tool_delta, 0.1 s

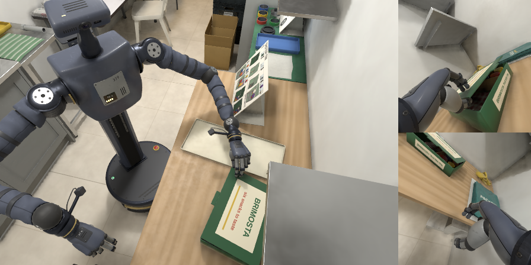R -335 867 166, 1 100 0, 92 -1 -40, 60, tips 15 9 124, 23 84 125, 6 84 126, -10 40 66, -21 39 60. L 161 890 439, 3 72 -69, -20 68 70, 22, tips 15 -28 124, 24 -66 125, 7 -65 126, -10 -40 66, -21 -39 59. Base. Camera 1002, 0 81 59, 100 0 0

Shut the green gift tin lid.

R500500500500500500501t500500500i500500500m500501500r500500500l500500500 L492506503500500500499t500499500i499501500m500500500r500500500l500500500 B500500500
